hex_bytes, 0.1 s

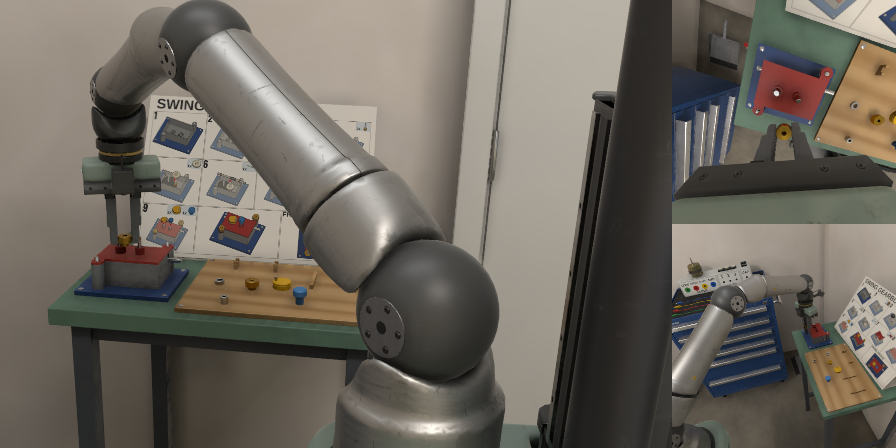R -309 410 1158, 1 100 0, 96 0 29, 21. Base. Camera 502, 1 31 95, 100 -4 0

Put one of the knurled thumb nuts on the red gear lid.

8497908207FD7FE730FFF800800800
